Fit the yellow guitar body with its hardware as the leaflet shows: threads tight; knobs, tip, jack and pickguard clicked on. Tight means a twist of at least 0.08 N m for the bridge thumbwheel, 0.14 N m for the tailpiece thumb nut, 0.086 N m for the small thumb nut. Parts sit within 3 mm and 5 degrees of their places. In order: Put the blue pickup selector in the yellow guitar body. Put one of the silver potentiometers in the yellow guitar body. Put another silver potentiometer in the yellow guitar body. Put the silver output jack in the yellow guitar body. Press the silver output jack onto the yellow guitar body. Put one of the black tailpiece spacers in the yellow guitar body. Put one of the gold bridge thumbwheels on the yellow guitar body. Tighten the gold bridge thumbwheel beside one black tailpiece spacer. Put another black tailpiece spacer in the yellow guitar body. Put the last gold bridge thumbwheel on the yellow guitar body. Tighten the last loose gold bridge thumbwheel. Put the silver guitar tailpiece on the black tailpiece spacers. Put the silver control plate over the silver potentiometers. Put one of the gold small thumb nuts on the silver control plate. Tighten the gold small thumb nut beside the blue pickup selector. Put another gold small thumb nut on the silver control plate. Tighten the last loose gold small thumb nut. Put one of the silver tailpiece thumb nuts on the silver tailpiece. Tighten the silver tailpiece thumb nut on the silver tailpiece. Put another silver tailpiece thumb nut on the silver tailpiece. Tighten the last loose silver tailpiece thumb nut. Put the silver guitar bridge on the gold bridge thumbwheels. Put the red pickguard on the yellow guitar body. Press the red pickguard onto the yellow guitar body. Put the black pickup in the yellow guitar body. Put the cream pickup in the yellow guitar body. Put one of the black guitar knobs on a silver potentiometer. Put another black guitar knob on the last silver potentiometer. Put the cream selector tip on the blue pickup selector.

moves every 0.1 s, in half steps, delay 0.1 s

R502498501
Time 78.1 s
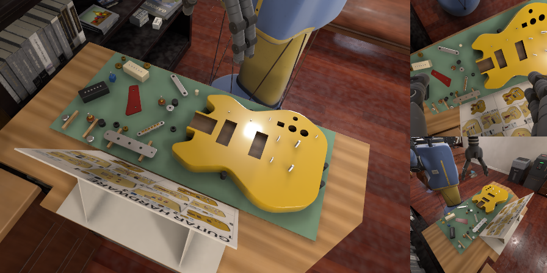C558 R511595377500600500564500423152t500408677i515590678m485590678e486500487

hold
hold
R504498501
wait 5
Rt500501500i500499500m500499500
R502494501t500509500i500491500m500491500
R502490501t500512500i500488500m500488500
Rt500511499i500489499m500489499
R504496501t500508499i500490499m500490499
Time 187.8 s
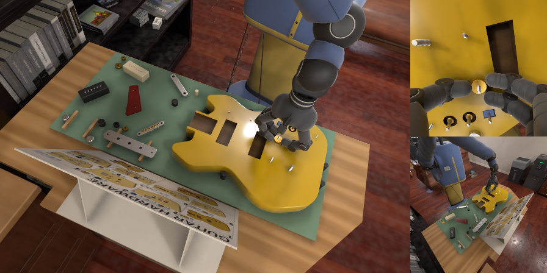C558 R563665351500600500423500564018t500479658i515519660m485519660e508527434

R503498503500502500500i500495500m500495500
R503498503500502500500i500501500m500495500
R503498503500504500500i500501500m500495500
R504498501500514500500t500502499i500498499m500499499
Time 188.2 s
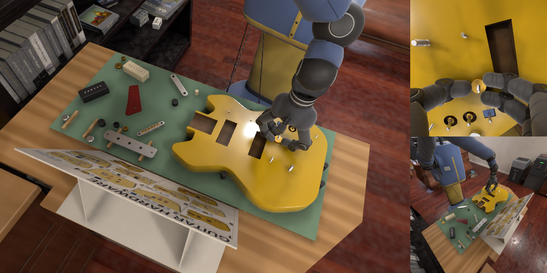C558 R563665351500600499424501566013t500478658i515515660m485513660e507527435

R504498501500528500500t500504499i500496499m500500499
R504500501500558500500m500499499
R502500501500586500500e472536488
R502500501500602500500i500495498m500498499
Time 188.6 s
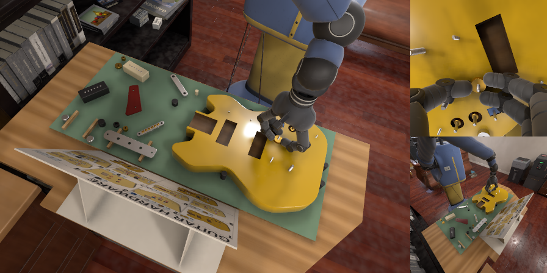C558 R563664351500600499441501581012t500480658i515516661m485512660e504529434

R502500501500604500500
R502500501501604498500t500504499e470544487
R501500503501604498500
R501500503500604500500
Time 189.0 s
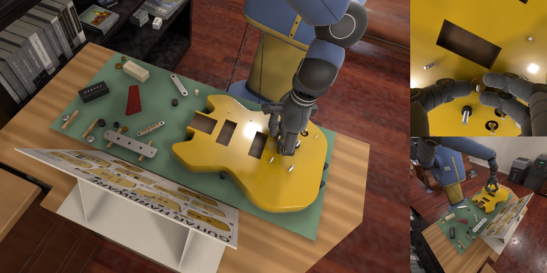C558 R563664351500600499512501599012t500479658i515515661m485512659e498537432

R501500503500606500500e475544487
R501500504501604498500
R501500504501604498500e478540490
R501500504500582500500
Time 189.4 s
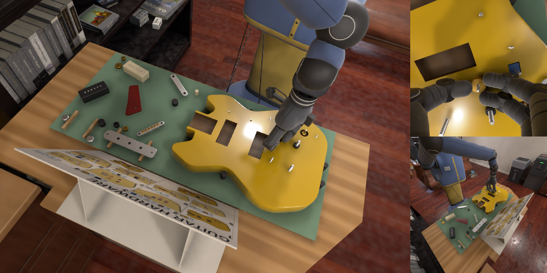C558 R563664351500600499577500564011t500479659i515515661m485512660e492545430

R501500504500542500500
R501500504502512501500
hold
R500500506500500500500
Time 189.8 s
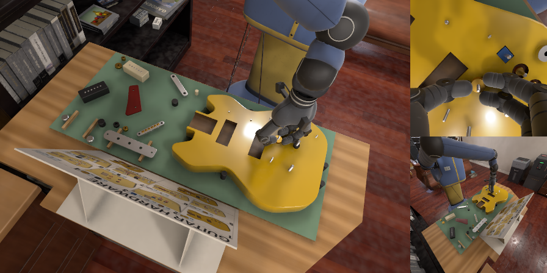C558 R563664351500600499595500531011t500480659i515515661m485512660e491549429

hold
hold
R501500504500496500500i500497498m500499499
R501500503500488500500t500502499i500500499m500503500
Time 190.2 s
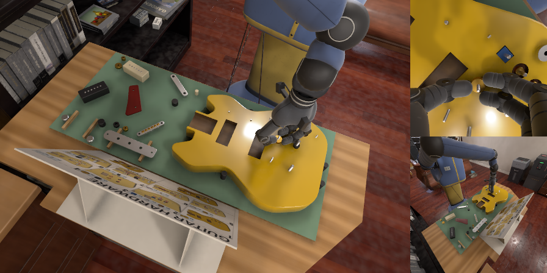C558 R563664351500600499595500531011t500480659i515515661m485512660e491549429

R501498503502456501500t500500499i500503499m500506500
R501496503501422503500t500499500i500504499m500507500
R501494503499402502500m500507501e523462508
R501492503500394500500i500502500m500504501
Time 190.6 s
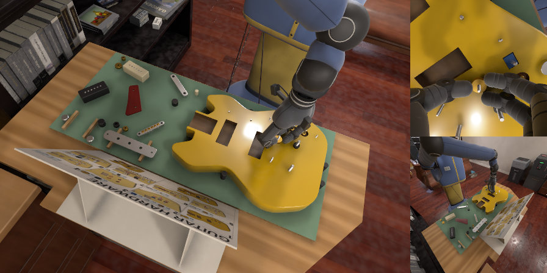C558 R563664351500600500582500557015t500480658i515517660m485516659e492546429

R502494501500392500500m500501500
R503498499500394500500e527464507
R502500501500396500500
R504498501500396500500
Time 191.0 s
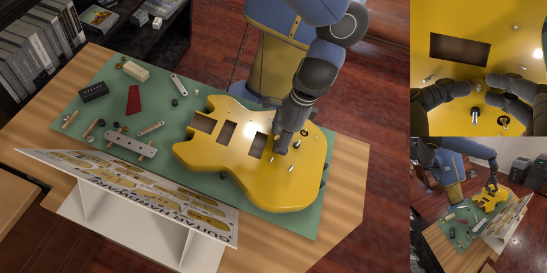C558 R563664351500600500519500598018t500479658i515519660m485520660e498538431

R504500501500396500500
R502504501500394500500e536466506
R502504501500398500500
R504502501500434500500
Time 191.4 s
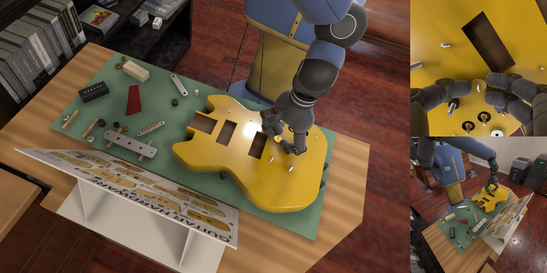C558 R563665351500600500446500584018t500479658i515519660m485520660e505530433

R504498501498476499500t500501500
hold
hold
Ri500496500m500496500
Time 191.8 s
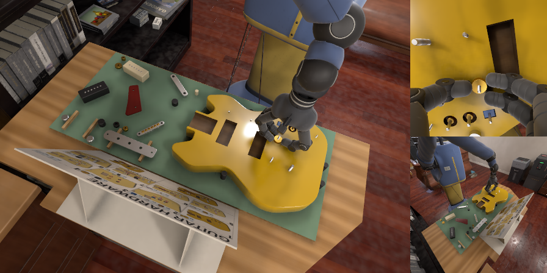C558 R563665351500600500424500564018t500479659i515519660m485520660e507527434

Ri500495500m500495500
R501500503500502500500
Ri500495500m500495500
R503498503499502502500i500500501m500495500
